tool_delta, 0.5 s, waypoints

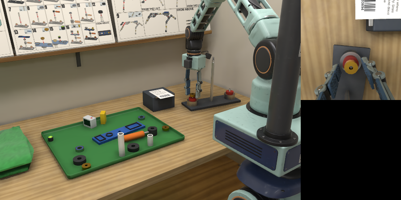R 190 490 1345, 0 100 0, -67 0 74, 50. Base. Camera 568, -1 36 93, 100 2 0

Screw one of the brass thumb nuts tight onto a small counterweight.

R500500500500501500454
